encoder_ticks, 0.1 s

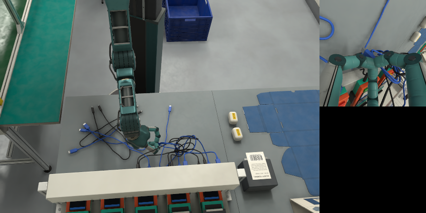R joints -29 26 66 3 -97 -80, 418 304 73, -29 60 -74, -19 72 66, 0, tips 0 -3 135, 9 5 135, -8 5 135. Torso joints 752. Base. Camera 838 427 1086, -50 -15 -85, -35 94 4
1718,2348,2799,2077,941,1134,0,0,-3,135,9,5,135,-8,5,135,752,0,0,2048

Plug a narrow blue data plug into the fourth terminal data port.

1723,2332,2832,2076,925,1130,0,0,4,130,1,1,129,0,0,129,752,0,0,2048
